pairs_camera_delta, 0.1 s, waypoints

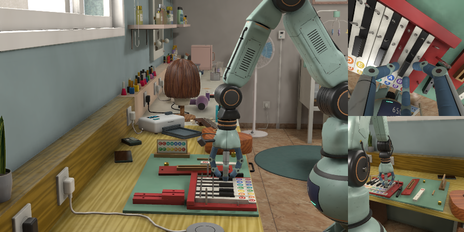R 164 186 1459, -1 98 18, 11 -17 98, 34, tips 0 -25 147, 22 12 146, -21 12 146. Base. Camera 521, -1 -98 -20

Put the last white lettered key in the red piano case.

position x=-4 y=-15 z=-2 rotation rx=+0.4 ry=-0.2 rz=-0.1 grip=+1 thumb thumb_x=+0 thumb_y=+1 thumb_z=+0 index index_x=-1 index_y=+0 index_z=+0 middle middle_x=+0 middle_y=+0 middle_z=+0 | base forward=+0 left=+0 turn_left=+0.0
